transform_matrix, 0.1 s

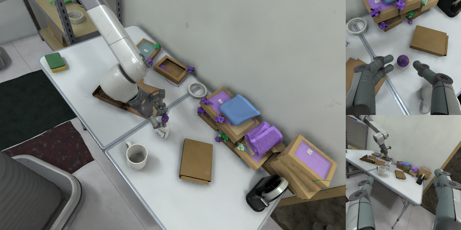R 619 -125 1009, 8 99 -7, 91 -4 41, 126, tips 0 -75 146, 12 74 147, -12 74 147. L 526 474 844, 56 28 -78, 45 -89 0, 42, tips 0 29 146, 12 -29 147, -12 -29 147. Camera 596 116 1437, -5 54 -84, 92 36 17
right matrix: -0.403 0.911 0.081 0.619 0.099 -0.045 0.994 -0.125 0.910 0.409 -0.072 1.009; gripper: 0.126; thumb: 0.000 -0.075 0.146; index: 0.012 0.074 0.147; middle: -0.012 0.074 0.147
left matrix: 0.693 0.450 0.563 0.526 0.353 -0.893 0.280 0.474 0.629 0.004 -0.778 0.844; gripper: 0.042; thumb: 0.000 0.029 0.146; index: 0.012 -0.029 0.147; middle: -0.012 -0.029 0.147

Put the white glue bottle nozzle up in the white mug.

right matrix: -0.404 0.911 0.081 0.618 0.098 -0.045 0.994 -0.126 0.909 0.410 -0.071 1.009
left matrix: 0.693 0.450 0.563 0.532 0.352 -0.893 0.281 0.477 0.630 0.004 -0.777 0.836; gripper: 0.033; thumb: 0.000 0.024 0.146; index: 0.012 -0.024 0.147; middle: -0.012 -0.024 0.147
